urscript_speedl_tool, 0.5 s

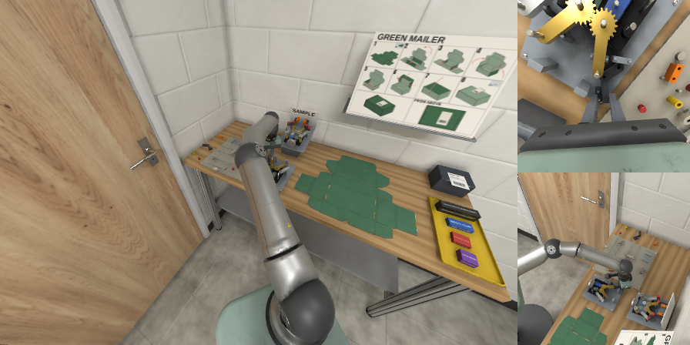R 57 608 758, 0 100 0, -98 0 -19, 20. Base. Head -21 44. Camera 627, 0 69 72, 100 0 0

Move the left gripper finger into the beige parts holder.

speedl(in_tool([-0.006, -0.004, -0.022, 0.00, 0.00, 0.00]), a=5)
rq_move(255)
set_base([0.000, 0.000, 0.000])
set_head([0.00, 0.00])
